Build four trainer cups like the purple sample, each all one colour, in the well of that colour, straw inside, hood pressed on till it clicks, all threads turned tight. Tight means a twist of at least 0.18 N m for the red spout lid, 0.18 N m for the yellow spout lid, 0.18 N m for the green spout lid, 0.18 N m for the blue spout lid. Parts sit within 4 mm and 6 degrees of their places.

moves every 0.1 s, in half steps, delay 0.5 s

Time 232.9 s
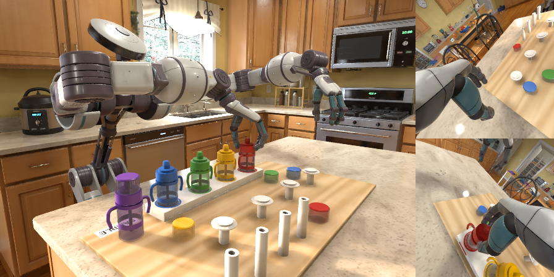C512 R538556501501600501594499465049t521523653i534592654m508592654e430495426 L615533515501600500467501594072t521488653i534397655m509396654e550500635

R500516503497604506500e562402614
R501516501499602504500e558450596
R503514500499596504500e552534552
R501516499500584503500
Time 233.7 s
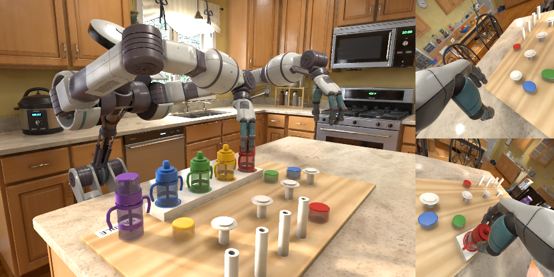C512 R538557501502600499471500404049t521523653i534592654m508591654e458481458 L615533516501600499467501594072t521488653i534397655m509396654e550501635

hold
R501508499t502519497i499490499m500491498
R501502499t500501500i500499500m500499500
Rt500499500i500501500m500501500e499494501
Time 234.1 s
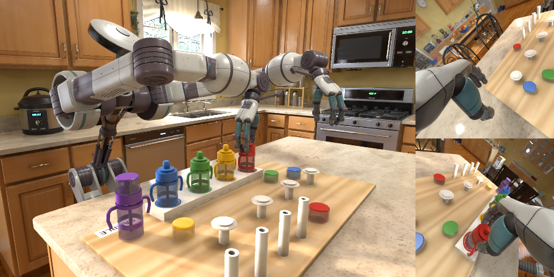C512 R538557501501600499446500416049t521523653i534592654m508591654e461486461 L615533515501600499467501594072t521488653i534397655m509396654e550501635

hold
R500502500t500501500i500501500m500501500
R500498500500498500500t501500500i500501500m500501500
R500488500500484500500t500496500i500505500m500505500
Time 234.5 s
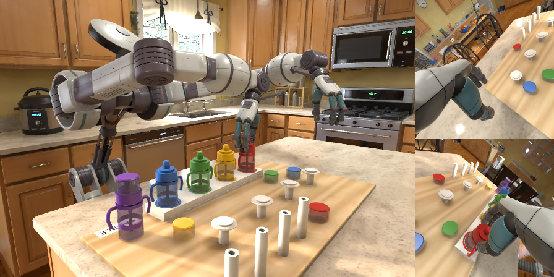C512 R538557500501600499446500416051t521521653i534593655m508592654e461486461 L615534515501600499467501594072t521488653i534397655m509396654e550501635

R500480500500464500500t500496500i500506500m500506500
R499484499500436500500t500497500i500504500m501504500e468458478
R497494500500410500500t501500500i499500500m501501500e451432473
R497498500501398499500i500499500e438436458
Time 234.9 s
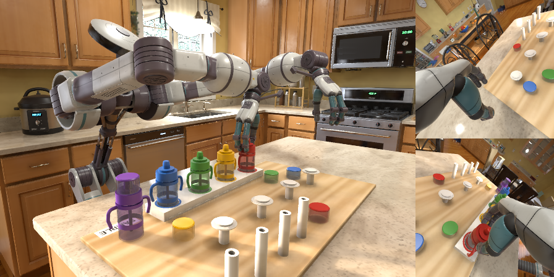C512 R538557500501600499447500415054t521519653i534594655m508593654e461485461 L615534515501600499467501594072t521488653i534397655m509396654e550500635

R497498500501396499500t500501500e435480432
R499500499501396499500t500501500
R500502497503394500500
R499500499504394498500e419520414
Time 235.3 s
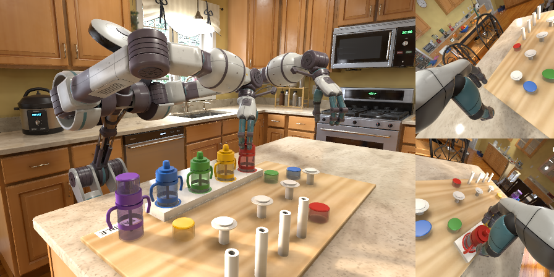C512 R538554500500600499488499401063t521516653i534599655m509599654e455476458 L615534515500600499467501594072t521488653i534397655m509396654e550501635

R497502500504396498500
R497498500503402497500e425538425
R499500499504406498500
R500500497504414498500e448542450
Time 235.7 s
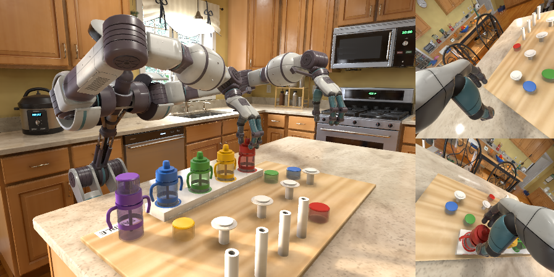C512 R538554501499600498561499421061t521517653i534599655m509599654e441475443 L615534515500600499467501594072t521488653i534397655m509396654e550501635

R503502497504424498500
R501500499504430498500
R501500499506432500500
R501500499504432501500e498556484
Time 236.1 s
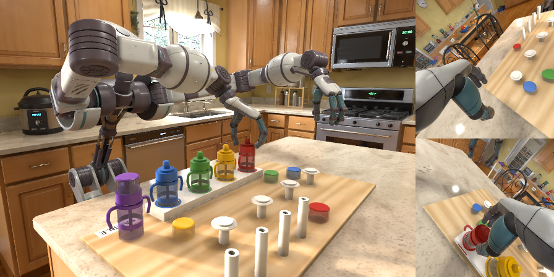C512 R537554501499600498598500482061t521517653i534599655m509599654e427482428 L615534515501600499467501594072t521488653i534397655m509396654e550501635

R503500497503430500500
R503500500503428500500
R503500500503426503500e537570510
R501502499503424503500
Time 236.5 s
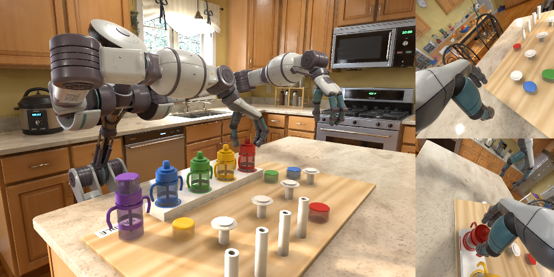C512 R537554501501600498594500535061t521517653i534599655m509599654e422491422 L615534515501600499467501594072t521488653i534397655m509396654e550501635

R501500501501424501500e554548530
R501504501501430501500
R501500501500456503500
hold
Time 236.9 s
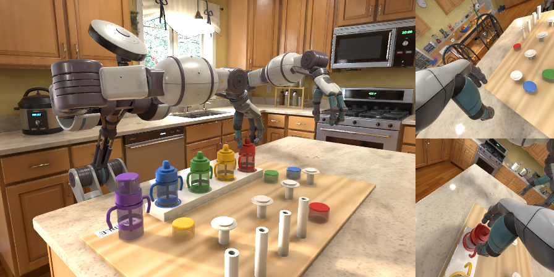C512 R537554500501600498563501577061t521517653i534599655m509599654e426505422 L615534515501600500467501594072t521488653i534397655m509396654e550501635

R499498501500498503500
hold
R500502500t500502500i500498500m500498500
R500512500t500505500i500495500m500495500
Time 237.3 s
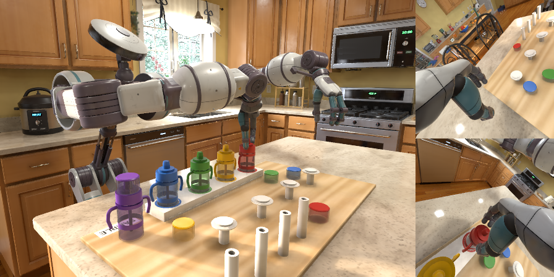C512 R538554500501600499522500598061t521517653i534599655m509599654e435513427 L615534515501600500467501594072t521488653i534397655m509396654e550501635

R500520500i500495500m500495500
R500516500t500504500i500495500m500495500
R500508500t500499500i500495500m500501500
Rt500505499i500497499m500497499
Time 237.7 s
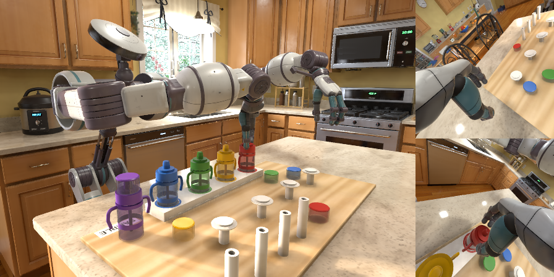C512 R537554500500600499521500598060t521518653i534598655m509598654e435513427 L615534515501600499467501594072t521488653i534397655m509396654e550501635

R500504500500502500500t501520497i499492499m500491498e499492499
R500506500500516500500t502533493i498486498m499484496
R500508500500534500500t503536491i498484497m499483495
R499510499499556499500t503537490i498482496m499481494
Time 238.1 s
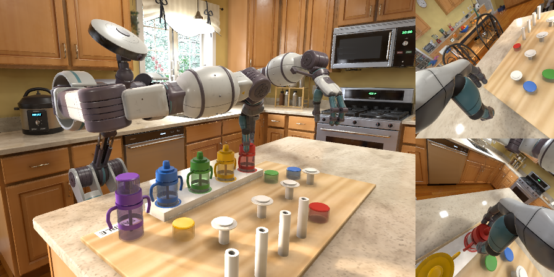C512 R538557500500600500521500598053t522520653i534593655m509594655e435515427 L615534515501600499467501594072t521488653i534397655m509396654e550501635

R500512497499574499500e448454470
R499512499500578500500e451442476
R499512499501572499500m499482495e463436487
R500514497501568499500
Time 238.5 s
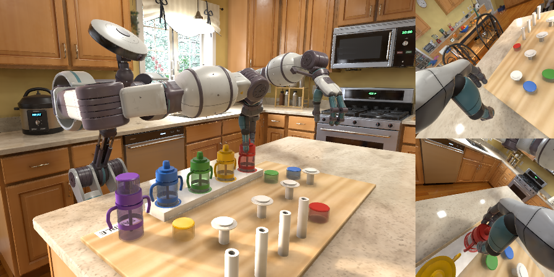C512 R537557501500600499533501595049t521523653i534591655m509593654e433513426 L615534515500600499467501594072t521488653i534397655m509396654e550501635

R500514497500566500500
R499514499500566500500e496470504
R499516499499566499500e507514501
R500516497499572501500e521544501
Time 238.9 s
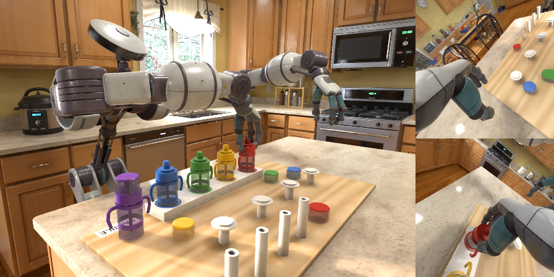C512 R537557501500600499576500565049t521523653i534591654m509593654e424501421 L615533515501600499467501594072t521488653i534397655m509396654e550501635

R500516497499582501500e537526516
R499516499499588501500e547492531
R497518500496594502500
R499520499497600503500
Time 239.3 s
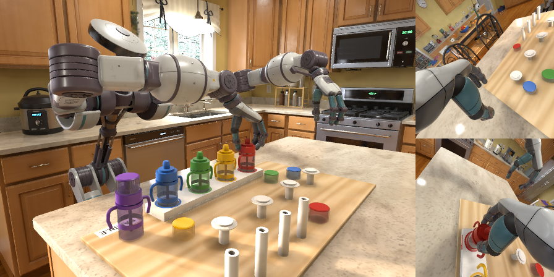C512 R537557501501600500597499522049t521523653i534591654m508593654e422495422 L615533516501600499467501594072t521488653i534397655m509396654e550501635

R500520497497602503500e584488569
R499522499497596503500e580490570
R499522499496582504500e568498562
R499524499497566506500e551478557
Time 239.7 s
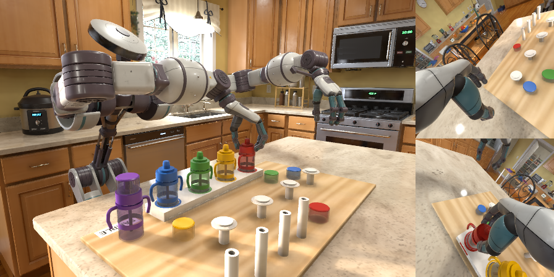C512 R537557501501600501592499461049t521523653i534592654m508593654e431495427 L615534515501600500467501594072t521488653i534397655m509396654e550501635

R499528499499552504500e538456556
R497530500497542503500e528456549 L501504499500500500500
R497534500499538504500e526474542 L503498497
R497536497499534504500e525494532
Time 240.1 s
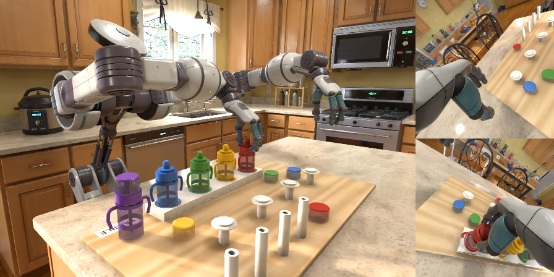C512 R538557501502600500547499412049t522523653i534592654m508593654e446493440 L615534516501600499467501594072t521488653i534397655m509396654e550500635

R497536497500530503500e520500525
R497536497500522503500e516494524
R497534500
R497534500502504504500
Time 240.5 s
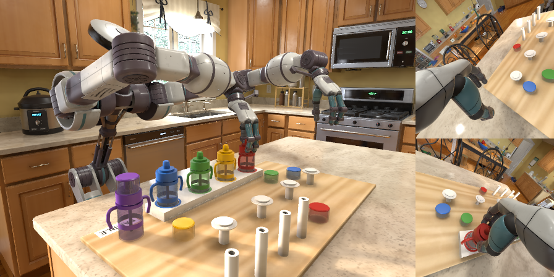C512 R538558501502600499515499401049t522523653i534591654m508593654e452483450 L615533516501600499467501594072t521488653i534397655m509396654e550501635

hold
hold
R497532500500512503500e510502512
R497532500500524503500e515500519
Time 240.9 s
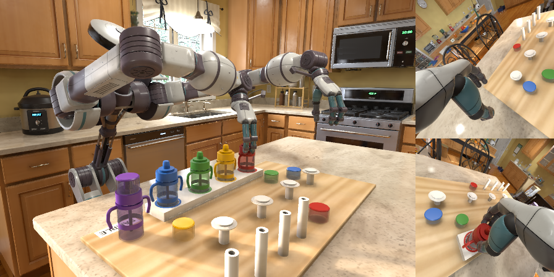C512 R538558501502600499499499400049t522523653i534591654m508592653e454479455 L615533515501600499467501594072t521488653i534397655m509396654e550501635

R497532500501528501500
R497532500501526501500e518538504
R496532499502518504500 L503504497
R497530500502508504500
